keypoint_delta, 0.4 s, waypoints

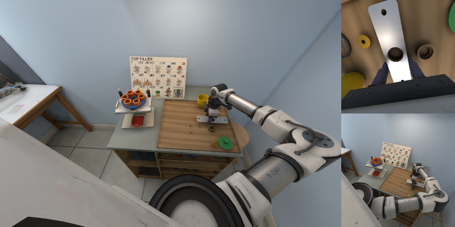R 243 573 470, -1 100 0, -7 0 -100, 52. Base. Camera 1401, 0 74 67, 100 0 0

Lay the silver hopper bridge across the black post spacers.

R481446502499500491502500508 B500500500
